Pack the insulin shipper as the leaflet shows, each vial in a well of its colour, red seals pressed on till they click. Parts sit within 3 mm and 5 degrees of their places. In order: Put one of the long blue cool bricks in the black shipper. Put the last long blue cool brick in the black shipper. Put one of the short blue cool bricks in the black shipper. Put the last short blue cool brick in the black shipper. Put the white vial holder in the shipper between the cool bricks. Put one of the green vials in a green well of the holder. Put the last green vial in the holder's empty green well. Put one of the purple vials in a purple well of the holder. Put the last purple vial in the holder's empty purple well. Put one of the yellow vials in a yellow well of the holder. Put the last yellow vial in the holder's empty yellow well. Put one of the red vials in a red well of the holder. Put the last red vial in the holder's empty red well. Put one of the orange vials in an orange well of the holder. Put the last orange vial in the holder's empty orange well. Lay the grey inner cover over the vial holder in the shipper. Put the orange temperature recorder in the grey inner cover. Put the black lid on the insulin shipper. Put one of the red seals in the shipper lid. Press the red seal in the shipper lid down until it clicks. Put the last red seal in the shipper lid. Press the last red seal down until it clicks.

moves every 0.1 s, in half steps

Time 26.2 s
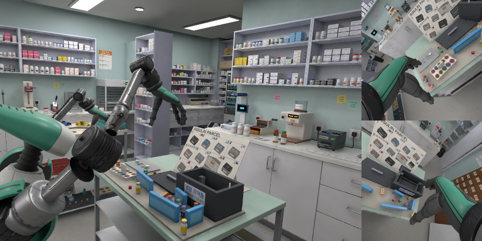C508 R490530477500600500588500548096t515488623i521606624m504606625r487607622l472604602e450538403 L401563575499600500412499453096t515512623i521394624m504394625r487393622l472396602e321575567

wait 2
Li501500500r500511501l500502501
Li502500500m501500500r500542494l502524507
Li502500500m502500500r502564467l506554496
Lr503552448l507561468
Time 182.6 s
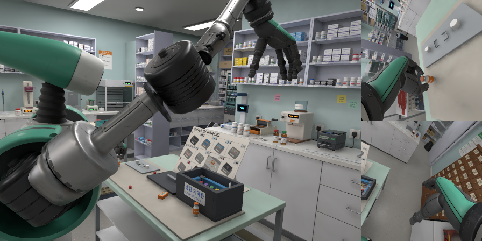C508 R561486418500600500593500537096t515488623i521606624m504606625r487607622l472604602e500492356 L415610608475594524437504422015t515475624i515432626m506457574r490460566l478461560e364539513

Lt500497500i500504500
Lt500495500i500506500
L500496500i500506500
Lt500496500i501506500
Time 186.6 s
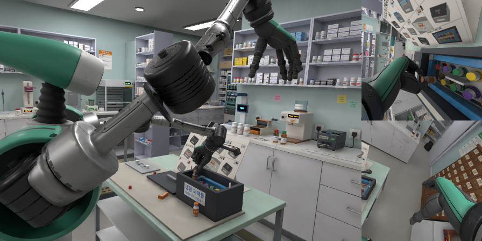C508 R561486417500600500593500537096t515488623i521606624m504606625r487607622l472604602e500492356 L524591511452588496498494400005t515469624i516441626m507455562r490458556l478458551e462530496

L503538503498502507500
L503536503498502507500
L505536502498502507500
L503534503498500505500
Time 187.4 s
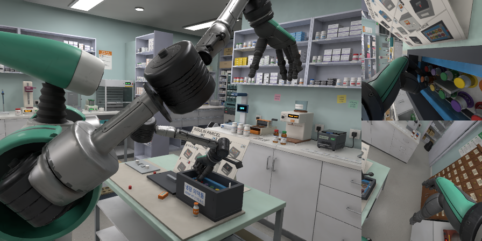C508 R561486418500600500593500537096t515488623i521606624m504606625r487607622l472604602e500492356 L526602513447585495497492400005t515468624i516441626m507455562r490458556l478458551e467539489

L497502499505500492500
L491502493511500485500
L483504489517500477500e468472546
L482508487518500474500
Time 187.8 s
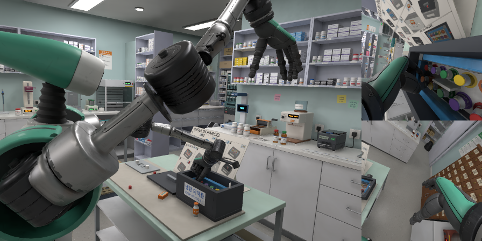C508 R561486418500600500593500537096t515488623i521606624m504606625r487607622l472604602e500492356 L524603512459591504497502400005t515468624i516441626m507455562r490458556l478458551e462536496

L486506492513500482500
hold
hold
hold
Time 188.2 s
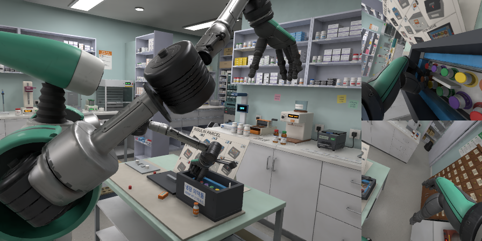C508 R561486418500600500593500537096t515488623i521606624m504606625r487607622l472604602e500492356 L523604511463593507497506400005t515468624i516441626m507455562r490458556l478458551e460534499

Lt501491498i501509497r500499500
Lt500497499i500503499
Lt500501500i500499500r500501500
Lt500501500i500499500r500501500
Lt500502500i500498500
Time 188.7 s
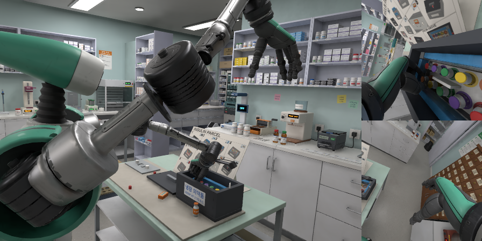C508 R561486418500600500593500537096t515488623i521606624m504606625r487607622l472604602e500492356 L523604511463593507497506400008t515470624i516440626m507455562r490458556l478458550e460534499

Lt500502500i500498500
Lt500504500i499496500
hold
Lt500501500i499496500m500501504r500501502l501502502
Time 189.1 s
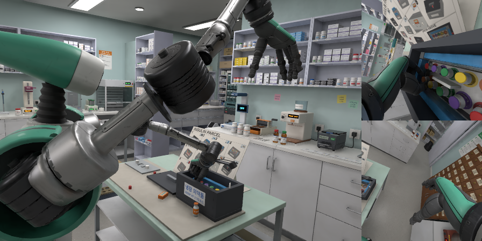C508 R561486418500600500593500537096t515488623i521606624m504606625r487607622l472604602e500492356 L523604511463593507497506400013t515474624i515436626m507455562r490458556l478458550e460534499

Lm500501505
Ll501502502
Lr500500502l500500502
hold
hold
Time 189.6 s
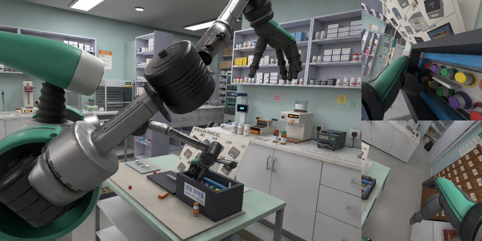C508 R561486418500600500593500537096t515488623i521606624m504606625r487607622l472604602e500492356 L523604511463593507497506400013t515473624i515433626m507456567r490459559l478460554e460534499

L499478498r500500501l500500501
L499452496
L498424484499498492500t500499500m500500502r500500502l500500502
L494408468499496481500m500501504r500500503e473450519
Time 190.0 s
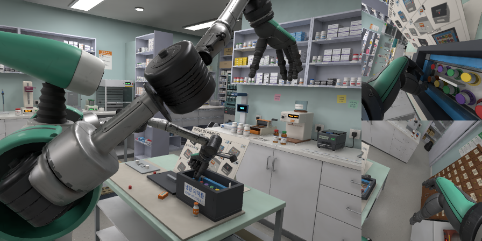C508 R561486418500600500593500537096t515488623i521606624m504606625r487607622l472604602e500492356 L523595510465594507497506400013t515473624i515433626m507456567r490459560l478460555e458530500

Re499498498 L491412442500494466500m499501505r500500504e465438520
L488430419499494453500i500501499r500500504l501500502e462440519
L487452409497492448500r500500502e468460517
L488472406499490447500m500500502r500500502
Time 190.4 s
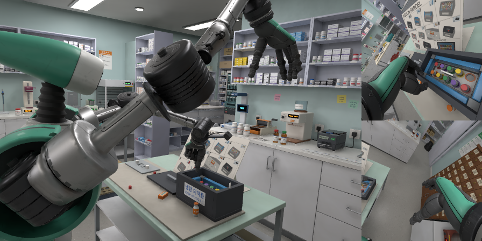C508 R561486418500600500593500537096t515488623i521606624m504606625r487607622l472604602e500492356 L522579494497600506504506400012t515472624i515434625m506457572r490459565l478460557e450518505

L489504408500492449500l500500502
L489534414501492452500
L492570441500494466500m500499501e519526493
L497592469499498481500l500501501
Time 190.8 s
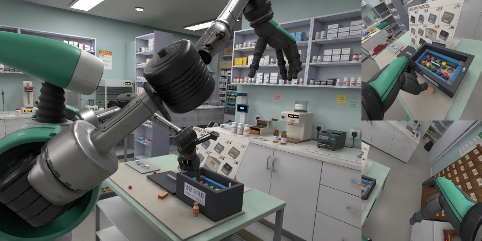C508 R561486418500600500593500537096t515488623i521606624m504606625r487607622l472604602e500492356 L521586477530595508511505401012t515473624i515434625m506457574r490460566l478460559e451521504

L498584488
L499560498
L500532500500500500500l501500500e506526500
hold
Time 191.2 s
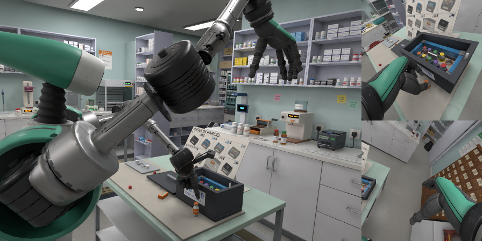C508 R561486418500600500593500537096t515488623i521606624m504606625r487607622l472604602e500492356 L521600475533594508511504401012t515473624i515434625m506456574r490460566l478461560e454528504

L498498501
hold
hold
hold
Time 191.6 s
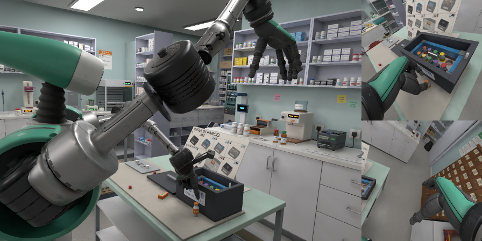C508 R561486418500600500593500537096t515488623i521606624m504606625r487607622l472604602e500492356 L521600475533594508511504401012t515473624i515434625m506456574r490460566l479461559e454528504

L500528500t500502500i500498500
L500552500
L500550500
L500532500
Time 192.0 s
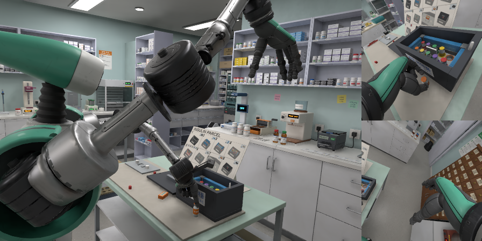C508 R561486418500600500593500537096t515488623i521606624m504606625r487607622l472604602e500492356 L521609475533594508511504401015t515474624i515432625m506456574r490460566l479461559e455533503

L499518498
hold
hold
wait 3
L500498500t500494500i500504500
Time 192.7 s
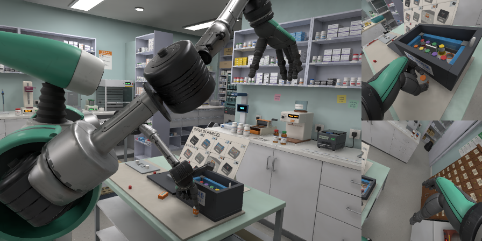C508 R561486418500600500593500537096t515488623i521606624m504606625r487607622l472604602e500492356 L521610475533594508511504401015t515474624i515432625m506456574r490460566l479461559e456534503

L500496500
Li500504500
L500496500t500496500i500504500
Lt500496500i500504500
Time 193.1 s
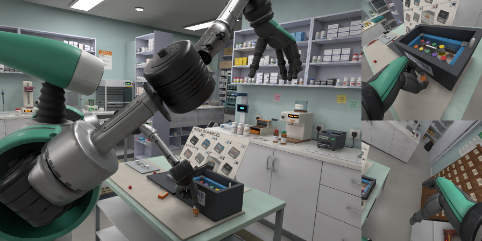C508 R561486418500600500593500537096t515488623i521606624m504606625r487607622l472604602e500492356 L521609475533594508511504401007t515468625i515437625m506456574r490460566l479461559e456534503

L500496500t500498500i500502500
Lt500496499i500504499
L499494498t501492497i502508497m500500497r500500497l500500498e501490497
L499486498t501489496i502511496
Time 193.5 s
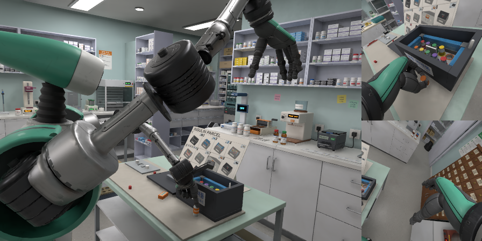C508 R561486418500600500593500537096t515488623i521606624m504606625r487607622l472604602e500492356 L521608475533594508511504401005t515467624i516438625m506456573r490460565l479461558e456533503

L500472500m500500497r500500497l501500497
L498440501t501489497m500500497r500500497
L500406500m500500497r500500497l501499498e482454509
L500386500m500500497r500500497l500500498e481446507
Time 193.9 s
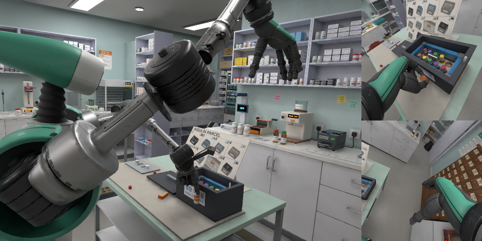C508 R561486418500600500593500537096t515488623i521606624m504606625r487607622l472604602e500492355 L522593475533594508511504401004t515467624i516439625m506456569r490460561l479460556e453527504

L503380501e480448503
L519388510501506497500m500500497r500500497l500500498e478454504
L541410523504512494500
L565470537505518492500
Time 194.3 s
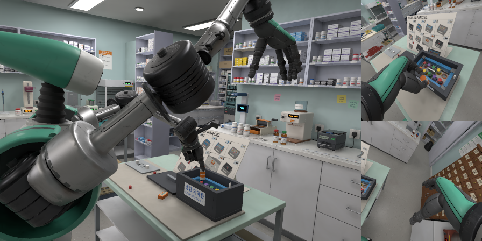C508 R561486417500600500593500537096t515488623i521606624m504606625r487607622l472604602e500492356 L528572478536593507505506400004t515467624i516439625m506456566r490460558l479460553e449517505

L584524547506522487500m500500497r500499498l500499498
L586560551505522485500e508534505
L578570547505522485500e509536501
L558562534504518488500m500499499r499499499l500499499e509530501
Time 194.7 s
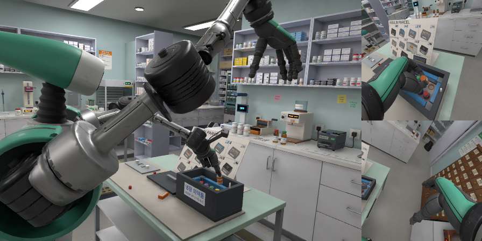C508 R561486418500600500593500537096t515488623i521606624m504606625r487607622l472604602e500492356 L546584489545589504490509401004t515466624i516438625m507456563r490459557l478459552e451523506

L535548519502512493500
L515526507500506496500
L503512501t502490497r500498499
hold
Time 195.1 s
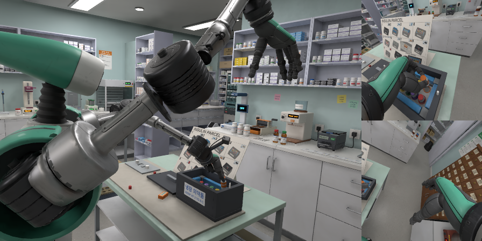C508 R561486418500600500593500537096t515488623i521606624m504606625r487607622l472604602e500492356 L549589490547588502486510401004t515466624i516438625m507455563r490457556l478458551e452526506

hold
L498516501499500498500
L497532499500500496500
L497538499500500496500
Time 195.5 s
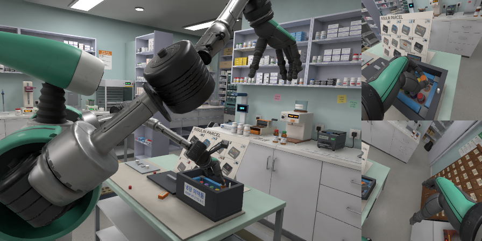C508 R561486418500600500593500537096t515488623i521606624m504606625r487607622l472604602e500492356 L549593490549587502487510401005t516467624i516438625m507455563r490457556l478458551e452528506

L497536499500500496500
L495538498500500496500
L495536498500500496500e502510499
L495524498
